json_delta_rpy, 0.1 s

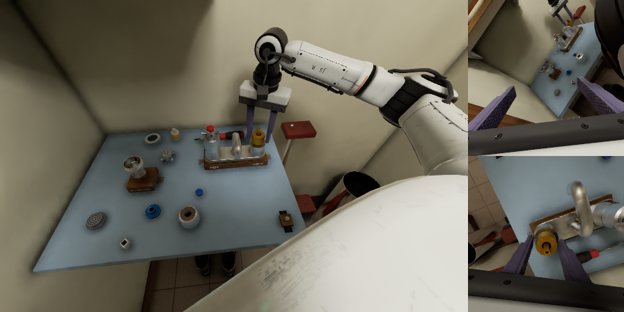R 479 -328 111, 1 0 -100, 79 61 1, 51. L 205 315 331, 70 -60 -38, -68 -42 -60, 128. Base. Head -30 48. Camera 138 -39 498, 58 -33 -74, -50 -87 0

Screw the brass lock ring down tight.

{"right": {"position": {"x": 0.0, "y": 0.4, "z": 0.0}, "rotation": {"roll": -0.4, "pitch": 0.2, "yaw": 12.1}}}
